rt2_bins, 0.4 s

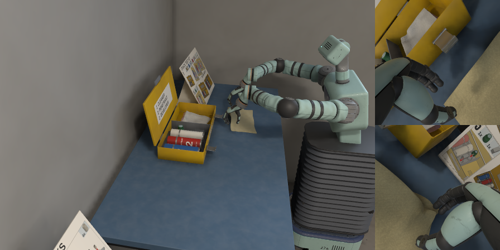R 614 -116 47, -13 0 -99, 99 -2 -13, 47, tips 13 9 104, 18 69 105, 4 69 105. L 617 118 48, -13 0 -99, -99 2 13, 36, tips 13 -15 104, 18 -63 105, 3 -64 105. Base. Camera 569 1779 946, 15 -86 -49, -98 -19 2

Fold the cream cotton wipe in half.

0 98 121 139 127 110 104 106 128 128 128 128 128 128 128 128 128 112 131 146 127 113 97 142 128 128 128 128 128 128 128 128 128 128 128 128
